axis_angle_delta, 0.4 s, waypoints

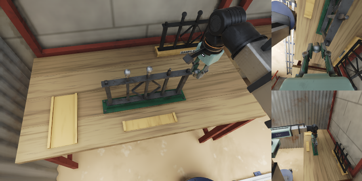R 130 -585 265, -1 0 -100, 34 -94 0, 25. Base. Camera 461 -245 761, -12 -51 -85, -98 19 3

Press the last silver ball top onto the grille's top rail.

position: 7.8 -3.5 3.2; rotation: 0.01 -0.01 -1.00 15.5; gripper: 0.0
